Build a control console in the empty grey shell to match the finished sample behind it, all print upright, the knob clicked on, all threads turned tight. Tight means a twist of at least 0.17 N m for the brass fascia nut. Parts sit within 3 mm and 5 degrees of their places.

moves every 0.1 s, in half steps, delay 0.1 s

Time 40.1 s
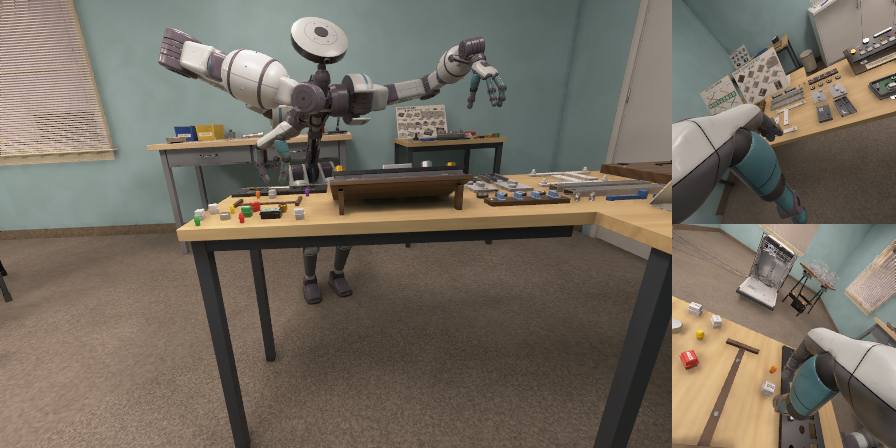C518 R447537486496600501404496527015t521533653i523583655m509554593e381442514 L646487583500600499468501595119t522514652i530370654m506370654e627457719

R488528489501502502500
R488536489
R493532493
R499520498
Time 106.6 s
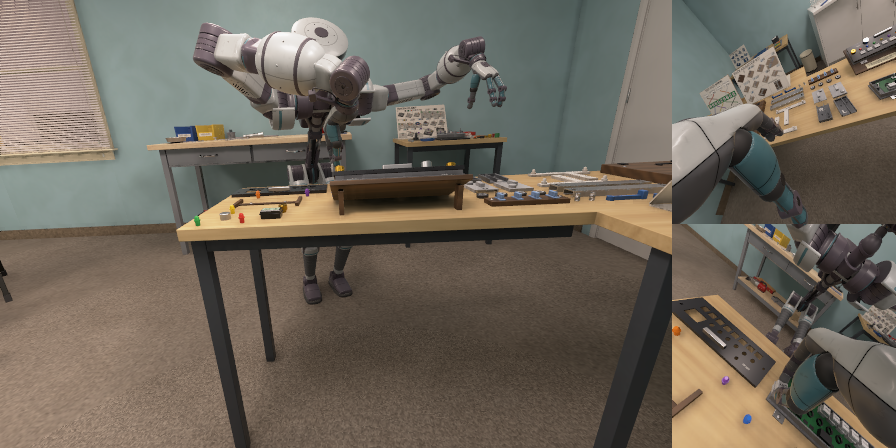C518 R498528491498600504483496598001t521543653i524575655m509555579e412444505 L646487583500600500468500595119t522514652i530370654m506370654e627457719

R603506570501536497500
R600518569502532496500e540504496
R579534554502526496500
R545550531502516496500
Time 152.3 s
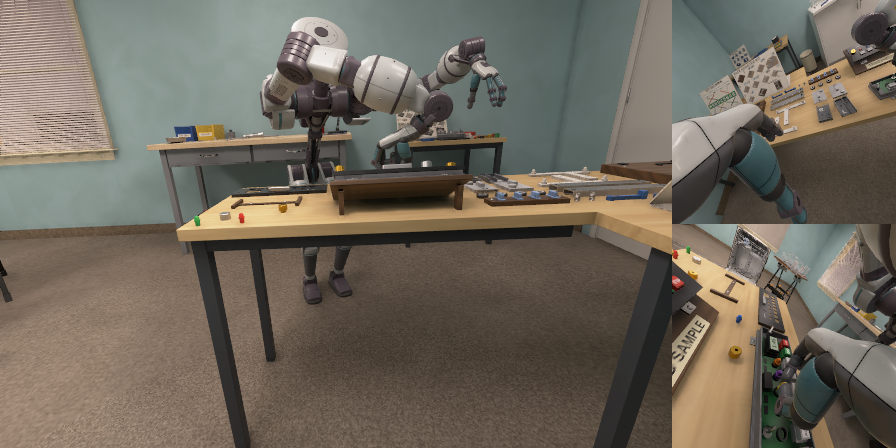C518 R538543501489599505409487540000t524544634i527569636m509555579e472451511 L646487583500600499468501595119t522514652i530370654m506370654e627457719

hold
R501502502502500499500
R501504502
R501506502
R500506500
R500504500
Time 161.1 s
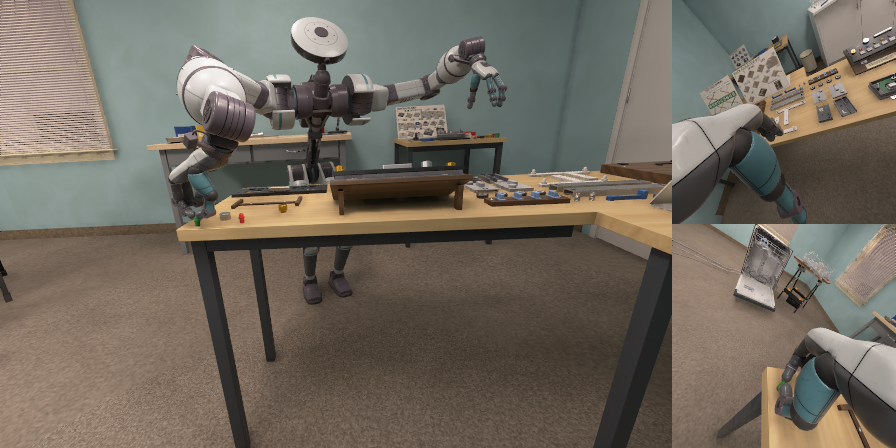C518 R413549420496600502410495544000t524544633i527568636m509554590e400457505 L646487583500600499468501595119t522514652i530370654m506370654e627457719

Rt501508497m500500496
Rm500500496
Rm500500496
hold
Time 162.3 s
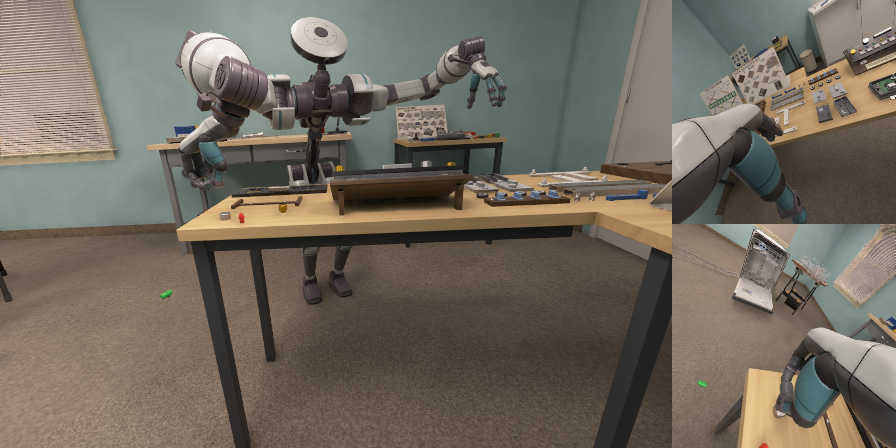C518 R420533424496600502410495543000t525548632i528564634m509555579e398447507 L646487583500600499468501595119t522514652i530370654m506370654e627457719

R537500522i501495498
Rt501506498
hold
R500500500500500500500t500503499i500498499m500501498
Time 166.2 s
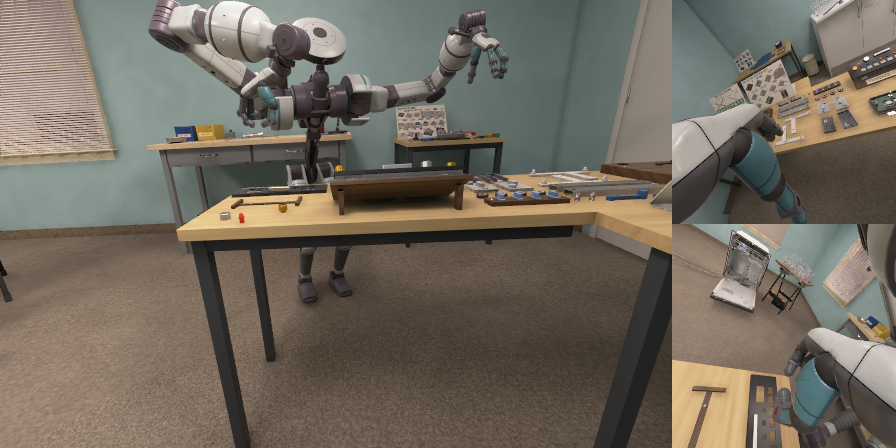C518 R438500492495600502409494542011t524536633i526581635m508554593e372419526 L645462584500600499468501595119t522514652i530370654m506370654e631460710

B500490505
B500489506
B501488506
B501487507
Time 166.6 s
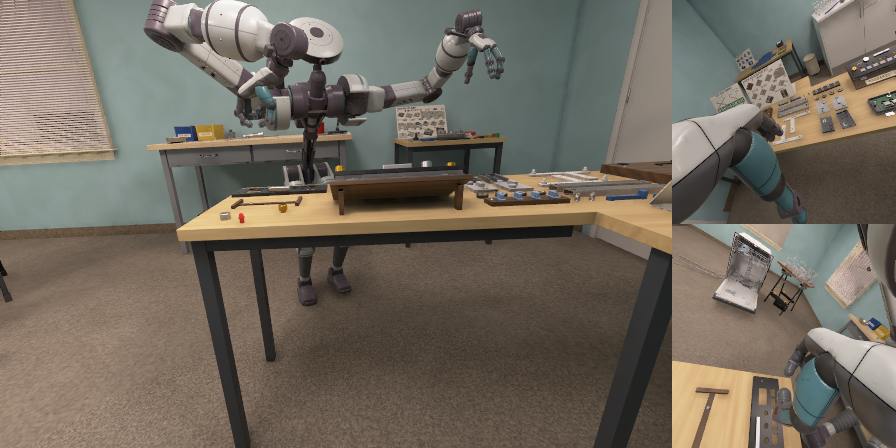C518 R437500490495600502409494541011t524536633i526581635m508554593e370419523 L642462585500600499466501594119t522514652i530370654m506370654e626460711

B501486507
B501485508
B501484508
B500483509
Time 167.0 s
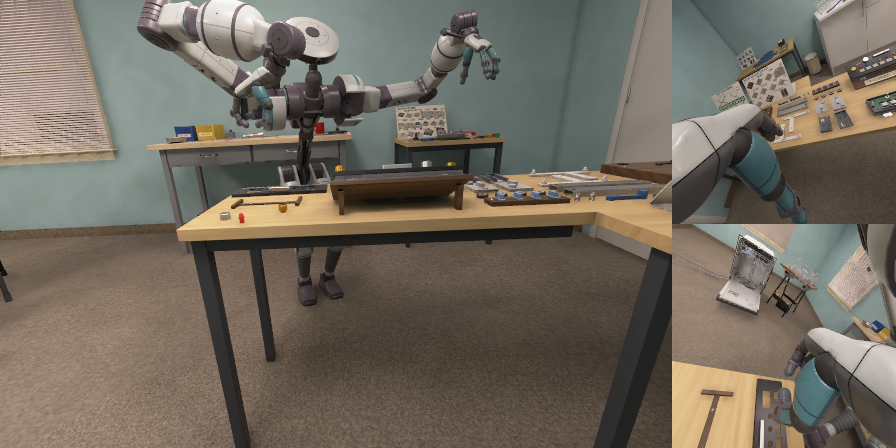C518 R435500487495600502408494539011t524536633i526581635m508554593e367419519 L638462587500600499464501593119t522514652i530370654m506370654e619460712

B500481509
B501480510
B501480510
B501479511
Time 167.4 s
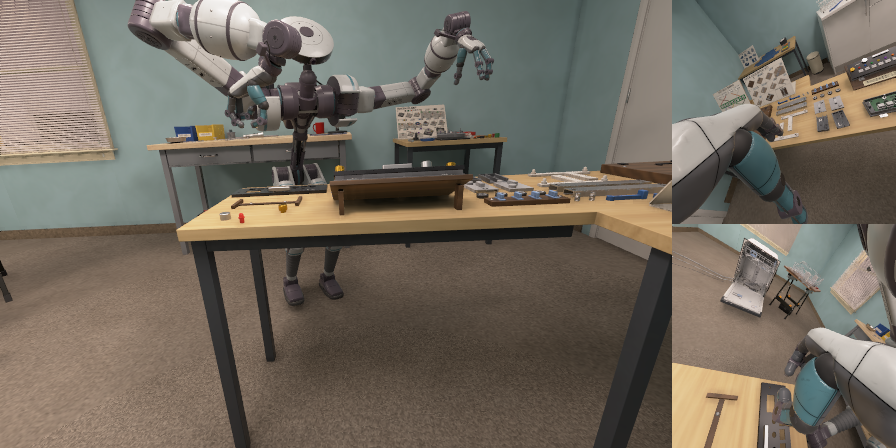C518 R432500483495600501407494536011t524536633i526581635m508554593e364419513 L632462589500600499461501592119t522514652i530370654m506370654e610460713

B501478511
B502476512
B502475512
B501475513
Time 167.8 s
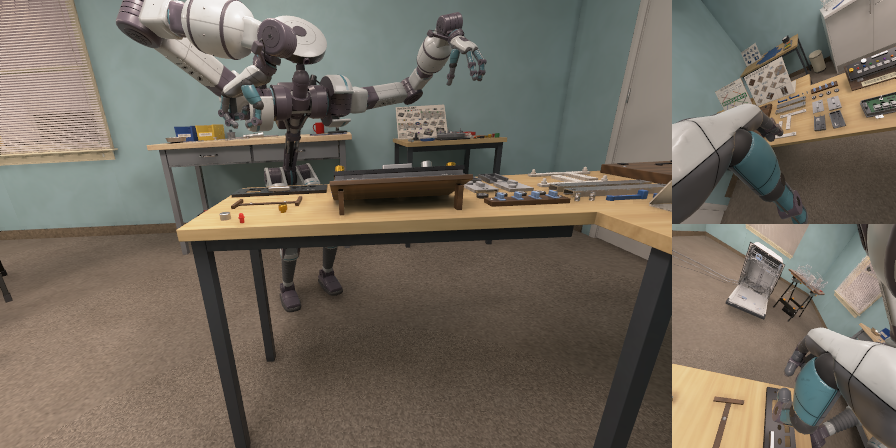C518 R430500478494600501406494533011t524536633i526581635m508554593e360419506 L626462591500600499458501591119t522514652i530370654m506370654e599460714

B501474513
B501473514
B502472514
B502471515
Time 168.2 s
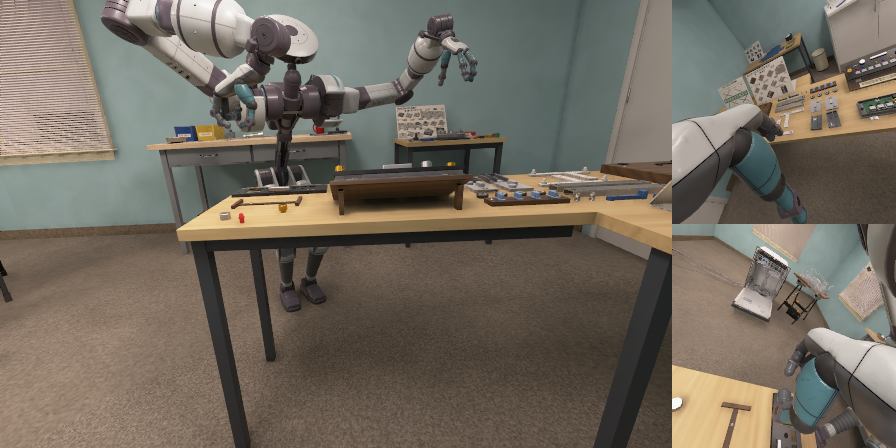C518 R426500473494600501404494529011t524536633i526581635m508554593e355419498 L618462593500600499455501589119t522514652i530370654m506370654e586460715

B502471515
B501470515
B501469516
B502468516
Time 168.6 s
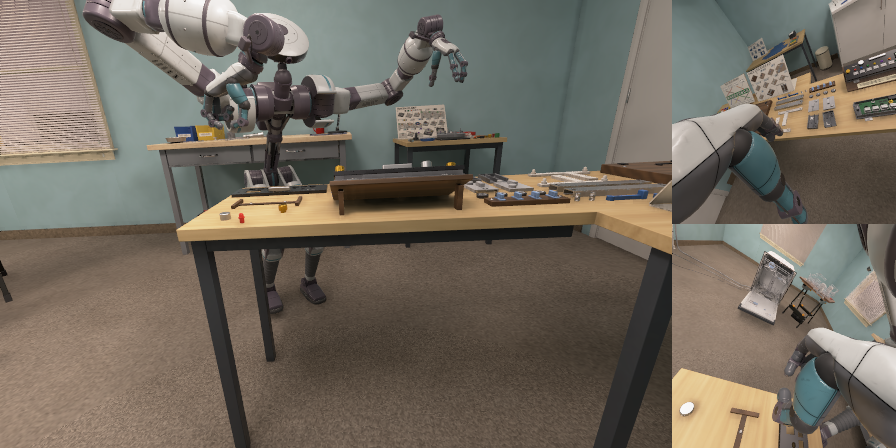C518 R423500466494600501403494525011t524536633i526581635m508554593e351419488 L609462594500600499451501587119t522514652i530370654m506370654e572460715

B502467517
L501500497 B502467517
B502466517
B502465517
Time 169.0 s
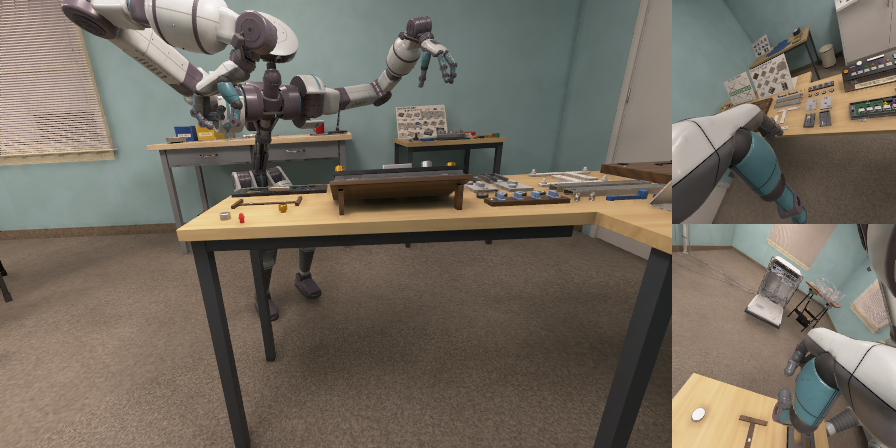C518 R420500458494600500402494520011t524536633i526581635m508554593e347419476 L599462596500600499446501584119t522514652i530370654m506370654e556460715

B502465518
B502465518
B502464518
B502463519
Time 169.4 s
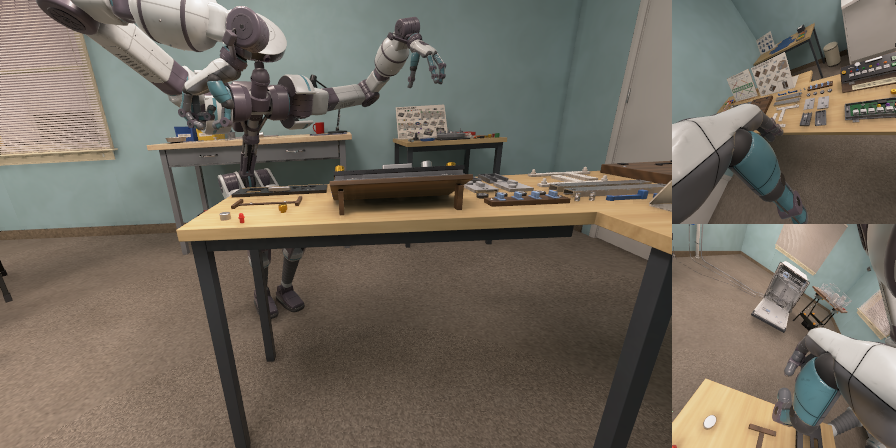C518 R416500450494600500401494514011t524536633i526581635m508554593e343419464 L588462598500600499442501581119t522514652i530370654m506370654e539460714

B502462520
B502462519
B502462519
B503461520
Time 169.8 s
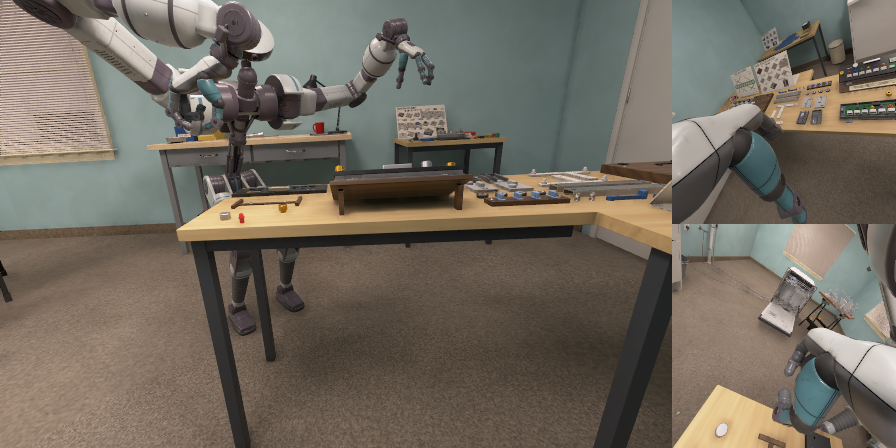C518 R414500441494600500401494508011t524536633i526581635m508554593e339419451 L576462598500600499437501578119t522514652i530370654m506370654e520460712

B503461520
B502461520
B502460520
B502459521
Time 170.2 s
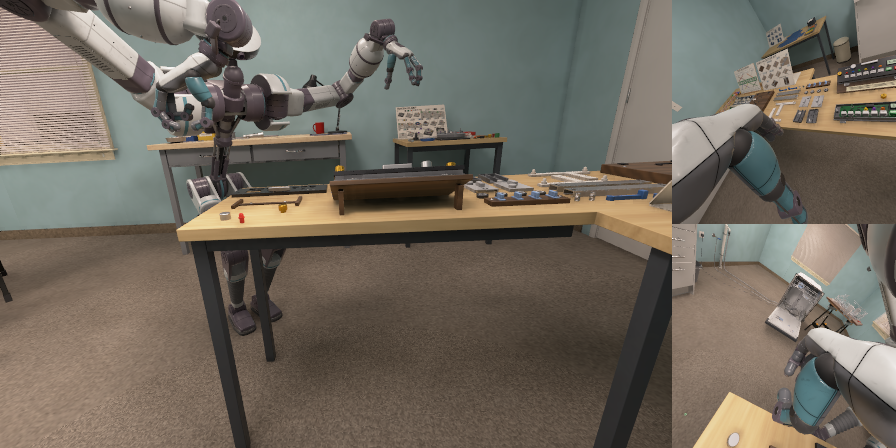C518 R411500431494600500400494502011t524536633i526581635m508554593e337419437 L564462598500600500433501574119t522514652i530370654m506370654e501460708

B503459521
B503460520
B502460520
B502459521
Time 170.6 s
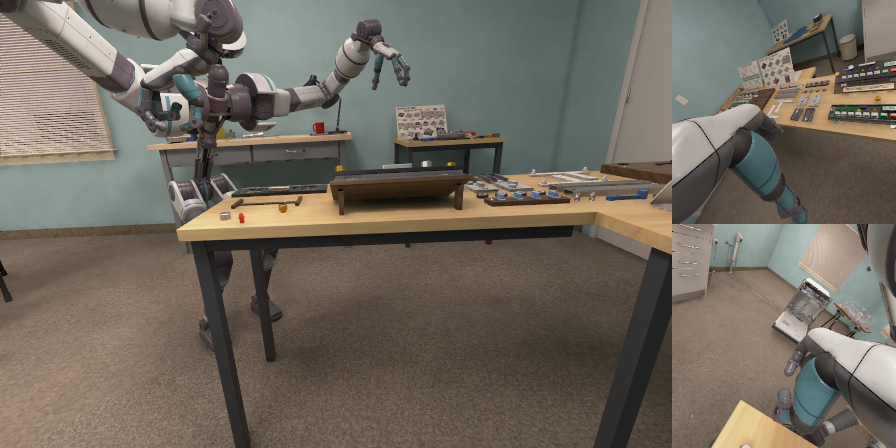C518 R409500421495600499400495496011t524536633i526581635m508554593e335419422 L551462597501600500428501569119t522514652i530370654m506370654e482460703

B502458521
B503458521
B503459521
B503459521
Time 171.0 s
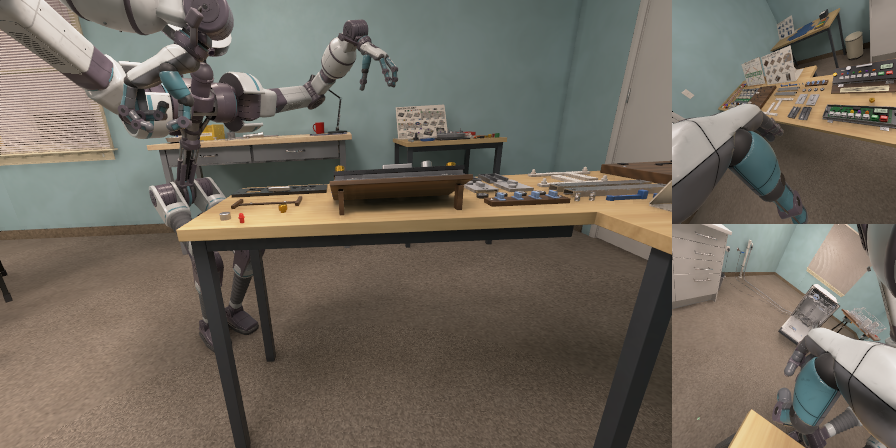C518 R408500411495600499401495490011t524536633i526581635m508554593e333419407 L538462596501600499424501565119t522514652i530370654m506370654e462460697

B502459521
B502459521
B502458521
B503458521
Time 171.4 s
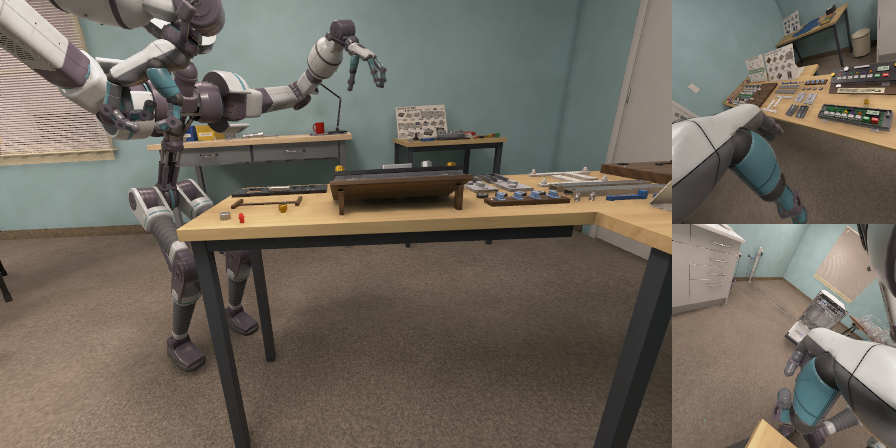C518 R408500401495600498402494483011t524536633i526581635m508554593e333419392 L526462594500600500420501560119t522514652i530370654m506370654e443460689

B503459521
B502459521
B502459521
B503459521
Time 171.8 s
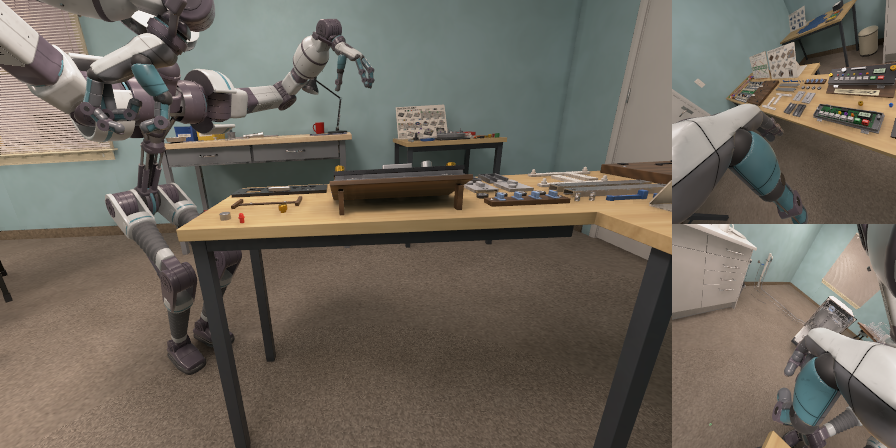C518 R408500390495600498403494477011t524536633i526581635m508554593e334419377 L513462590500600500416501554119t522514652i530370654m506370654e425460681

B503460520
B502460520
B502460520
B502460521
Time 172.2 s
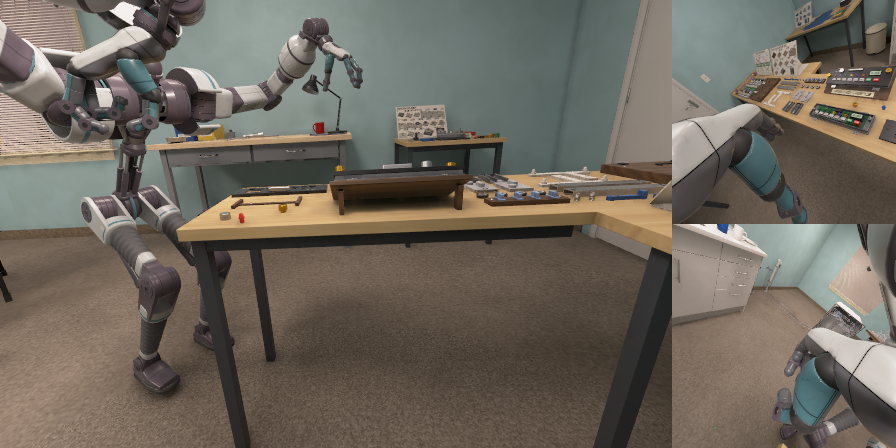C518 R408500381495600498404494472011t524536633i526581635m508554593e336419362 L503462587501600500413501550119t522514652i530370654m506370654e407460671

B502461520
B502461520
B503461519
B503462519
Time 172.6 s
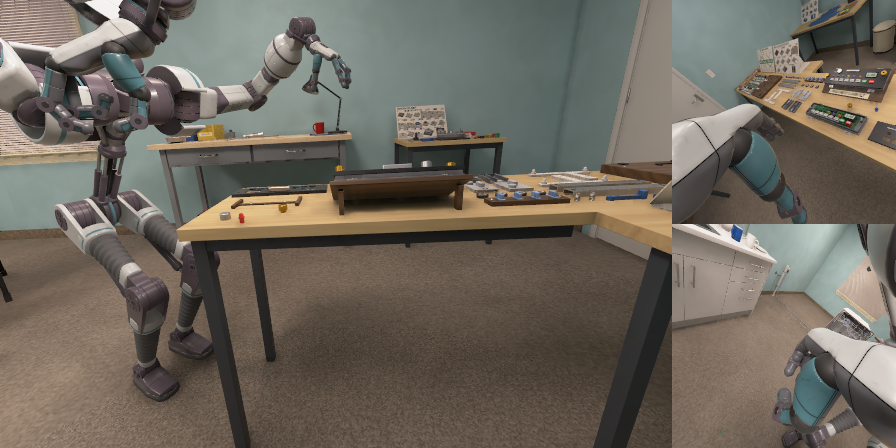C518 R410500370495600497406494465011t524536633i526581635m508554593e338419348 L490462582501600500410501544119t522514652i530370654m506370654e391460660

B502463519
B502463519
B502463519
B502464518
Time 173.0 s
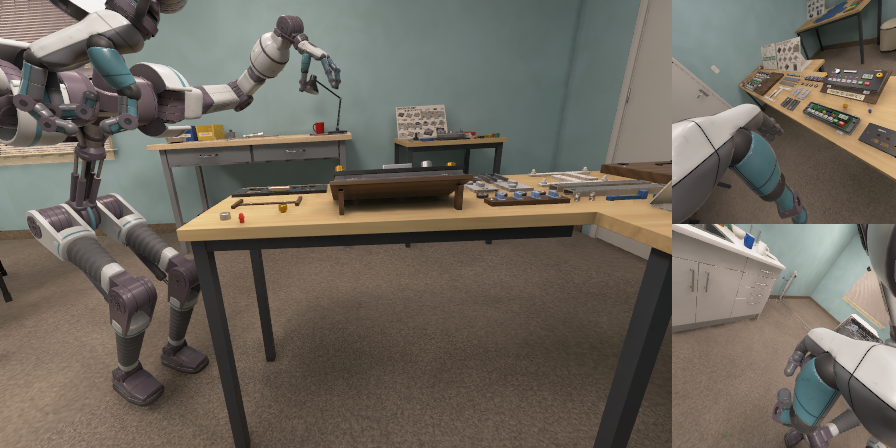C518 R412500361495600497409494460011t524536633i526581635m508554593e342419334 L479462577501600500408501538119t522514652i530370654m506370654e376460649

B502465518
B502465518
B502466517
B502467517
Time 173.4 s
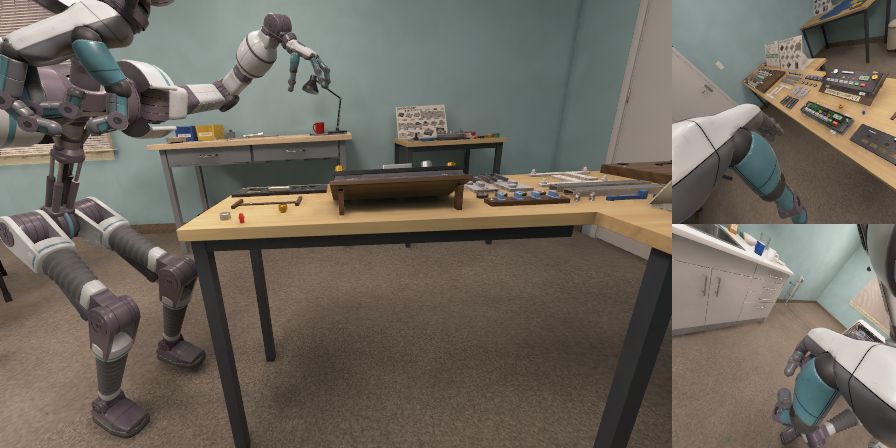C518 R414500352495600497411494455011t524536633i526581635m508554593e345419322 L469462572501600500406501533119t522514652i530370654m506370654e362460638

B502467517
B502468516
B501469516
B501469515
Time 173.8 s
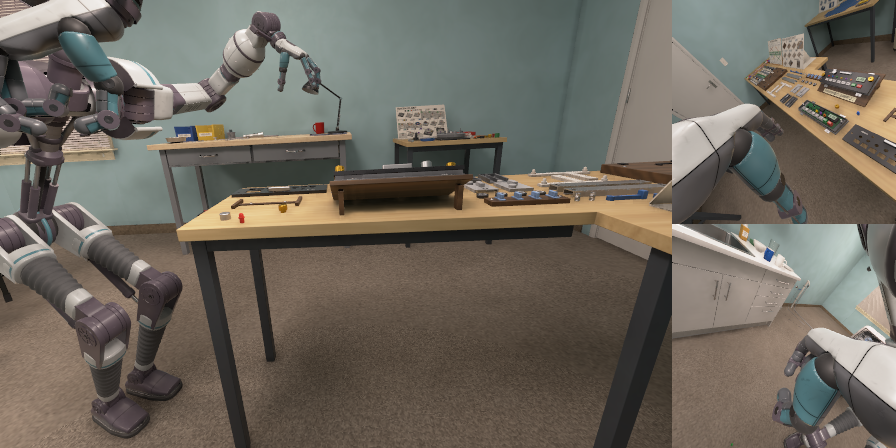C518 R416500344496600497413494450011t524536633i526581635m508554593e350419310 L461462566501600500404501528119t522514652i530370654m506370654e350460627

B502470515
B502471515
B502472515
B501473514
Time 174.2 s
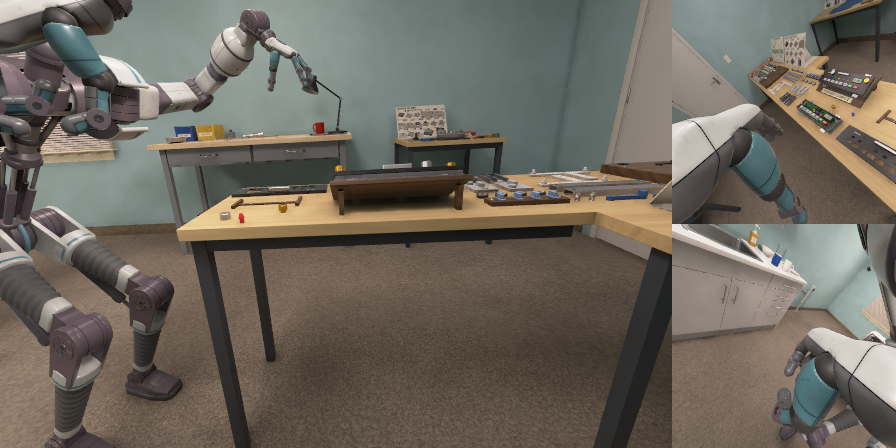C518 R419500337496600497416495446011t524536633i526581635m508554593e354419300 L453462561501600500403501524119t522514652i530370654m506370654e339460617

B501474513
B501474513
B501475512
B501476512
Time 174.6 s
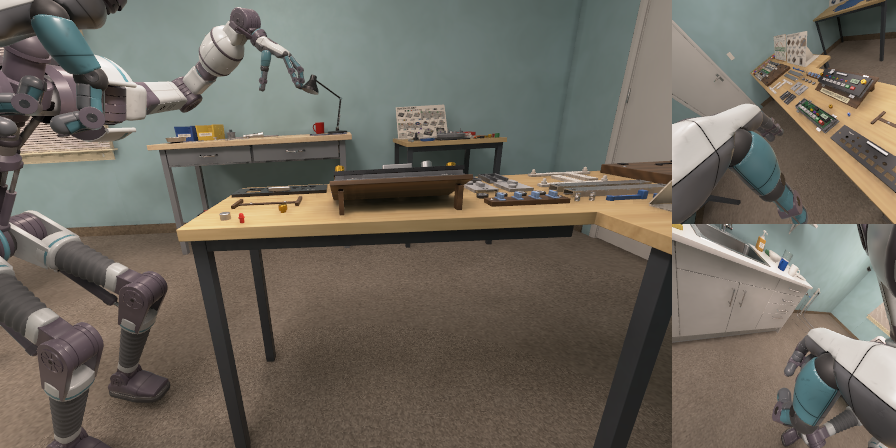C518 R421500331496600496418494443011t524536633i526581635m508554593e358419291 L446462556501600500402501520119t522514652i530370654m506370654e330460607

B502478511
B502479511
B501479511
B501480510
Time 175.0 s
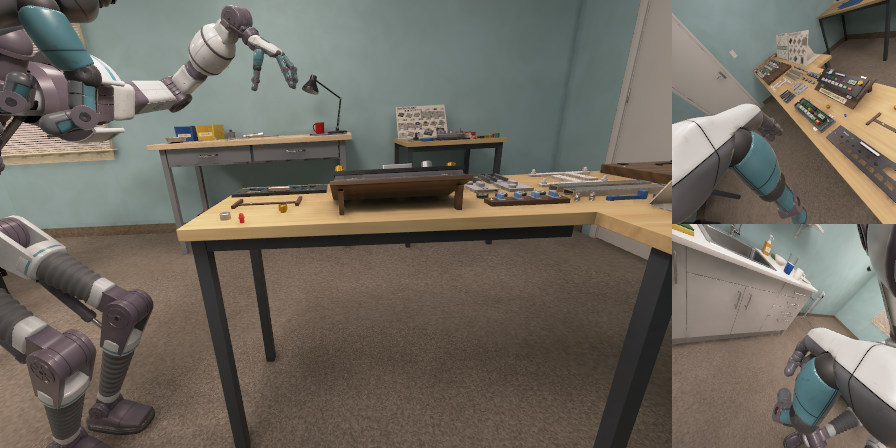C518 R424500326496600496420494440011t524536633i526581635m508554593e362419284 L441462551501600500401501516119t522514652i530370654m506370654e324460599

B501481509
B500482509
B500484509
B501485508
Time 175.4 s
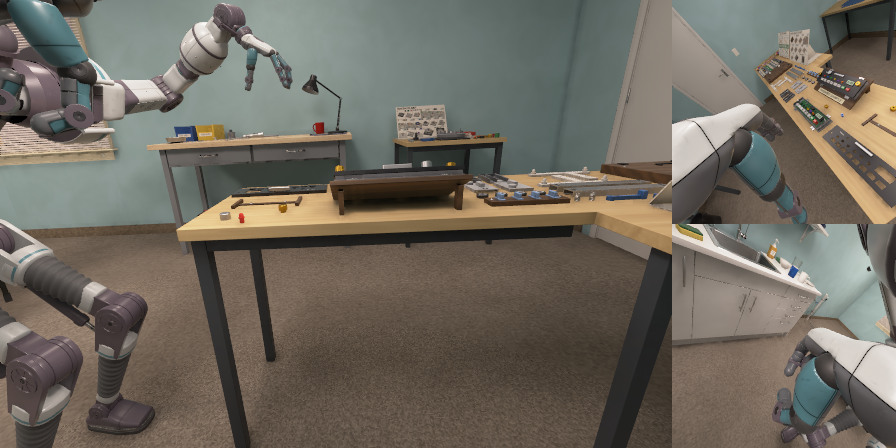C518 R426500321496600496422494438011t524536633i526581635m508554593e365419278 L436462547501600500401501513119t522514652i530370654m506370654e317460591

B501485507
B501486507
B501488506
B500489506
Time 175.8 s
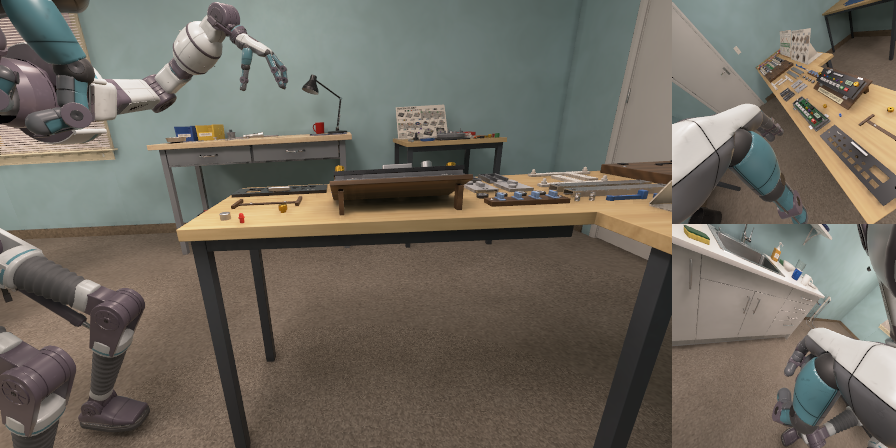C518 R428500318496600496423494436011t524536633i526581635m508554593e368419273 L433462544501600500401501511119t522514652i530370654m506370654e313460585

B500490505
B500491505
B501492504
B501493503
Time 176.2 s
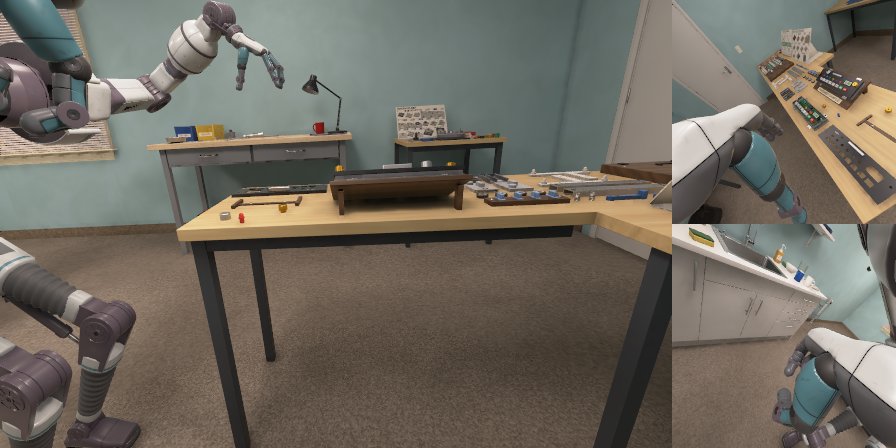C518 R429500316496600496424494435011t524536633i526581635m508554593e370419270 L430462542501600500400501509119t522514652i530370654m506370654e310460581

B500494503
B500496502
B500497502
hold
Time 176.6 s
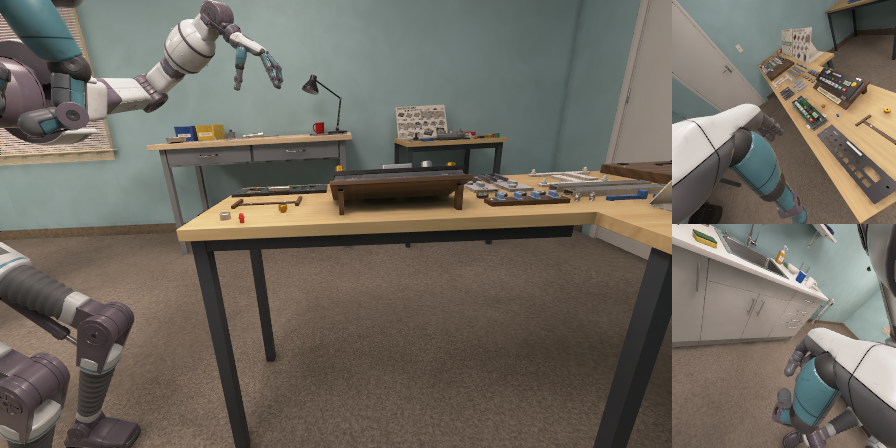C518 R430500315496600496425494434011t524536633i526581635m508554593e371419268 L429462541500600500400500509119t522514652i530370654m506370654e308460579

B500499501
hold
hold
hold
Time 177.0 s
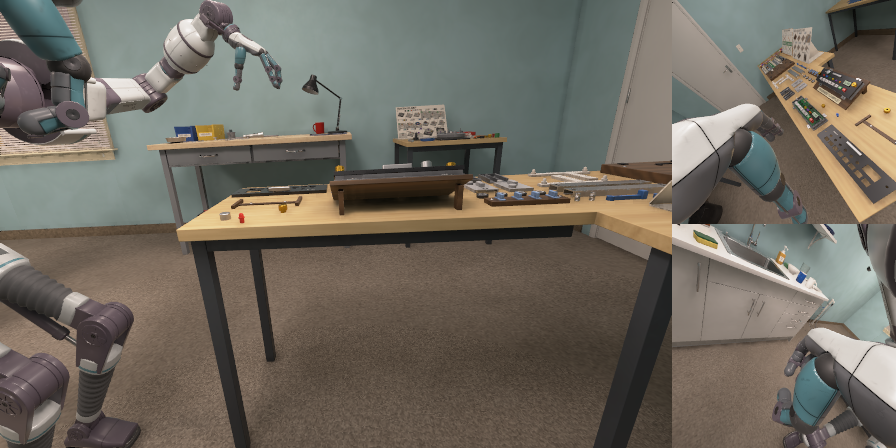C518 R430500315496600496425494434011t524536633i526581635m508554593e372419268 L429462541501600500400501508119t522514652i530370654m506370654e308460579

R500504500e502512496 L500504500
R500514500e504524495 L500514500e491494496
R502526499e506532494 L502526499e482492495
R502536499e507536496 L502536499e480496491
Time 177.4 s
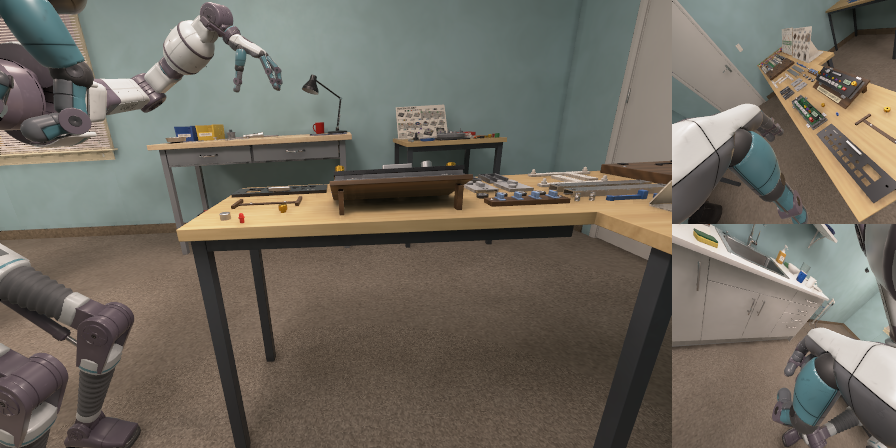C518 R430502315496600496425494434011t524536633i526581635m508554593e372422267 L429464541500600500400500508119t522514652i530370654m506370654e307460578

R500546500e508540497 L503544501500500500500e479502489
R500552500e510546496 L503550501e481508488
R504554500501500502500e512550497 L502548499e484514489
R507562500500500504500e518554498 L500544500e486520490
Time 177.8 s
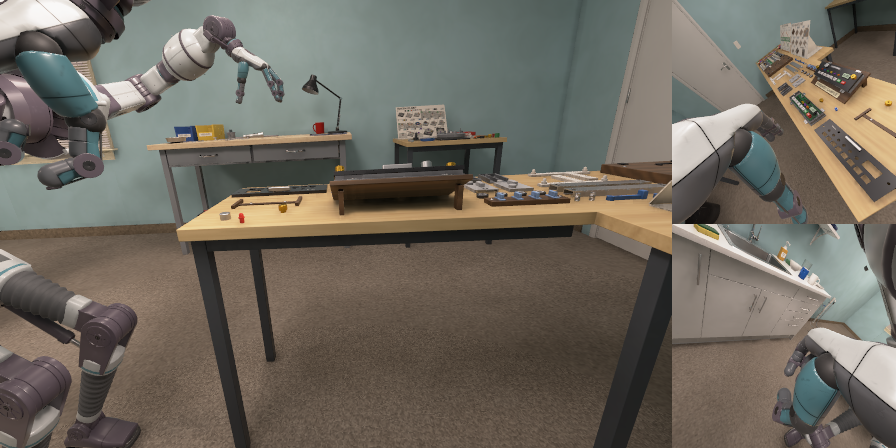C518 R430513315496600496425494434011t524536633i526581635m508554593e373431266 L429474541500600500400500508119t522514652i530370654m506370654e303460576

R509564499500500504500e521556499 L500542500e489524490
R509564499500500504500e521556499 L502544499498500501500e492524491
R507560500500500504500e518554498 L501540502e495526492
R507564500500500504500e521556499 L501540502e495528492
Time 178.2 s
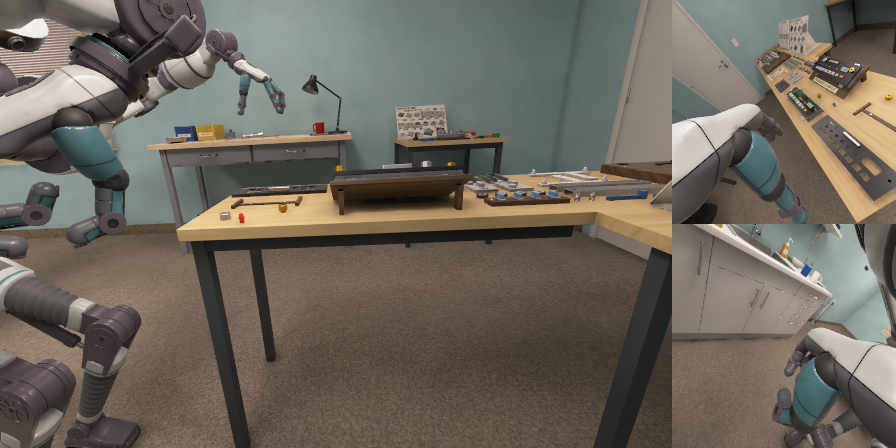C518 R432527315492600496425492434011t524536633i526581635m508554593e378443266 L429484541500600500400500508119t522514652i530370654m506370654e301465574

R509560499500500504500e521556499 L500538500e494528490
R509568499500500504500e522560498 L500542500e494530490
R509566499500500504500e521558499 L500540500e494532490
R509568499500500504500e522560498 L500542500e494532490
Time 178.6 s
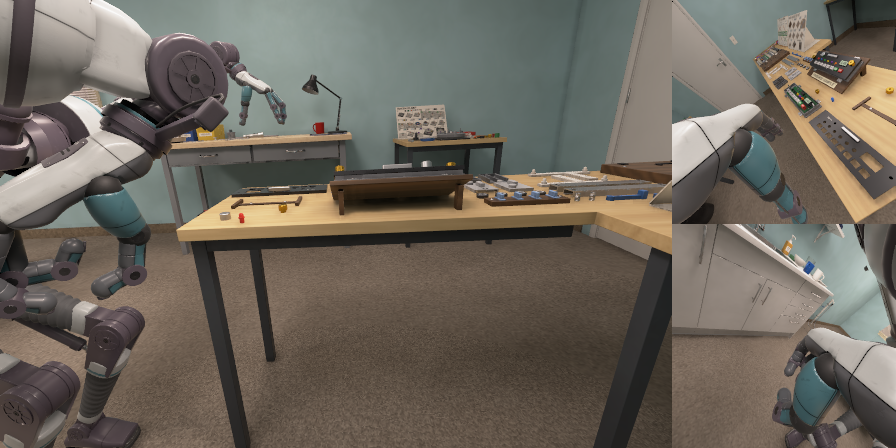C518 R434539315489599497426490434011t524536633i526581635m508554593e382456265 L429492541500600500400500508119t522514652i530370654m506370654e299471572

R509560499500500504500e519556497 L500538500e495532492
R507558500500500504500e518552498 L498536501e494530490
R507558500e518554498 L497536499e494532490
R509562499500500504500e519556497 L499540498e494534490
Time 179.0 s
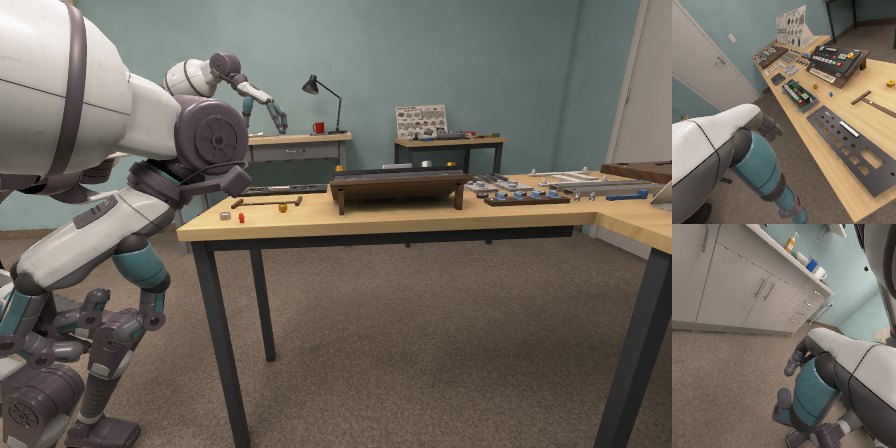C518 R435554314486599497426487434011t524536633i526581635m508554593e387468265 L429501541500600500400500508119t522514652i530370654m506370654e298478570

R509562499500500504500e521556499 L500540500e494534490
R509556499e518552498 L498538501500500500500e494534490
R506544499499500503500e512544497 L498530501e494532490
R503530501e508534497 L497520502e495526492
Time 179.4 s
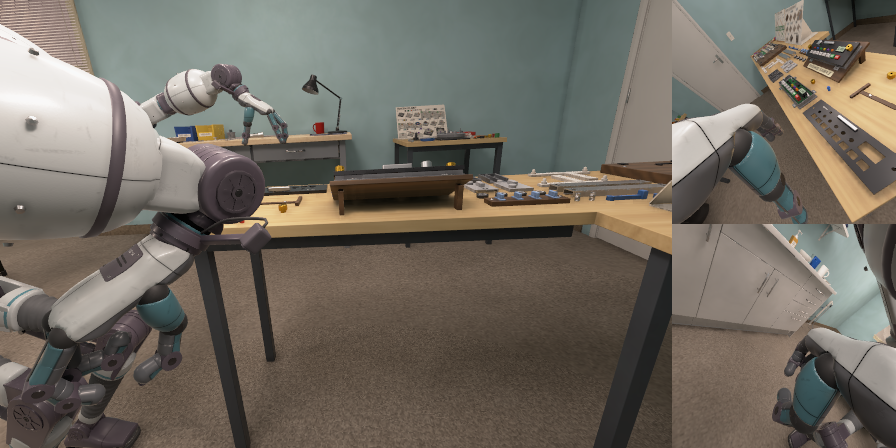C518 R437567314483599497426485434011t524536633i526581635m508554593e391480265 L429510541500600500400500508119t522514652i530370654m506370654e297485568

R503516501 L497510499499500498500e496514493
hold
hold
hold
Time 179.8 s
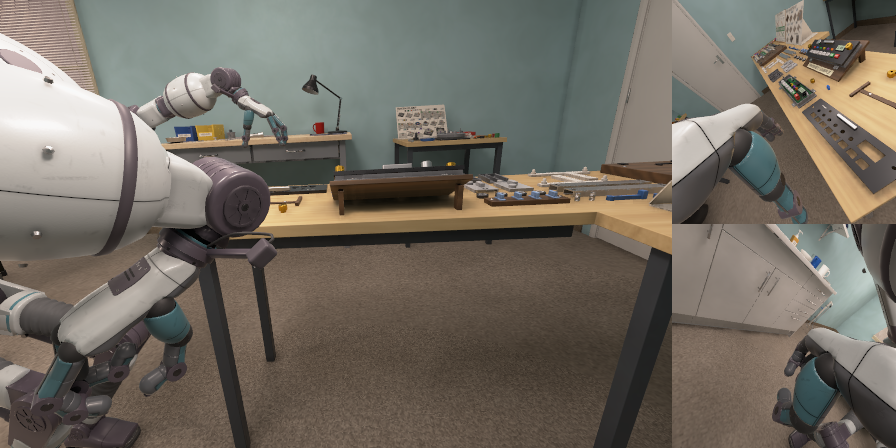C518 R438570314483598497426485434011t524536633i526581635m508554593e392485264 L429511541501600500400501508119t522514652i530370654m506370654e296489566

R500504500
hold
R498508501
R497520502
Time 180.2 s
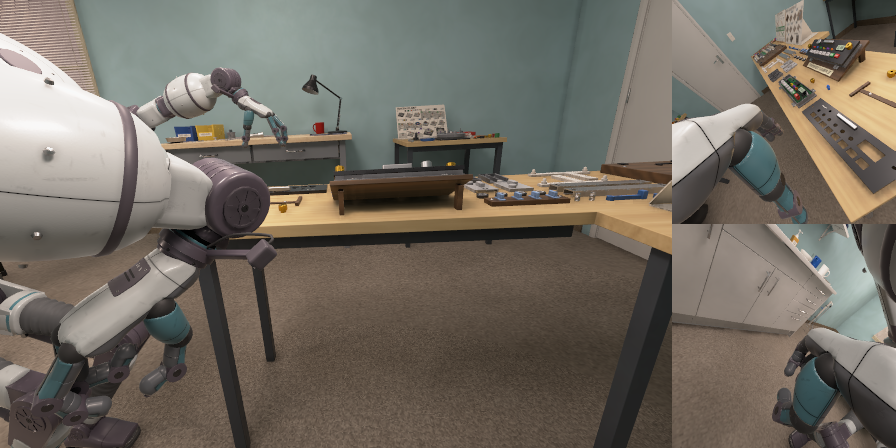C518 R438570314483598497426485434011t524536633i526581635m508554593e392485264 L429512541501600500400501508119t522514652i530370654m506370654e296489566

R493542504500502500500e511540491
R491566508500504500500e513552487
R488588510501506497500
R484602515499508498500
